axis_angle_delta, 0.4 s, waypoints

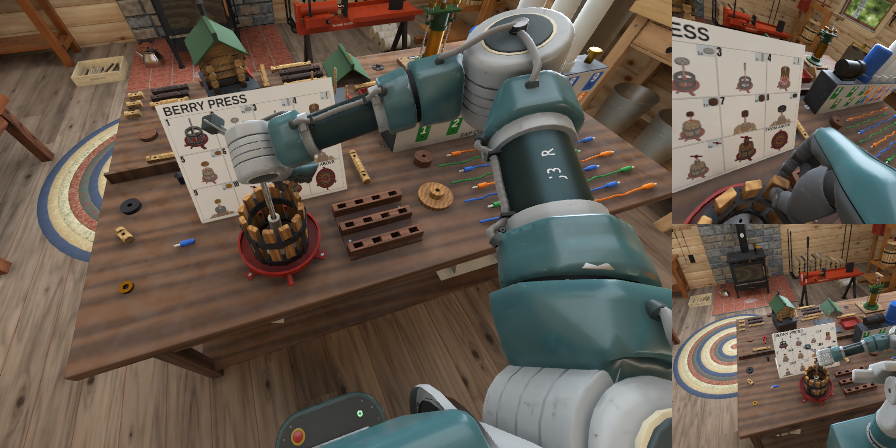R 564 -45 183, 18 16 -97, 67 -75 0, 1, tips 15 35 124, 17 57 126, 7 45 63, -10 43 56, -22 42 51. Base. Camera 124 -24 630, 55 -17 -82, -29 -96 0

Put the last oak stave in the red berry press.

position: -0.1 0.0 -1.8; gripper: 0.4; thumb: 0.0 -0.1 0.0; index: 0.0 0.1 0.0; middle: 0.0 0.0 0.0; ring: 0.0 0.0 0.0; little: 0.0 0.0 0.0
base: 0.0 0.0 0.0
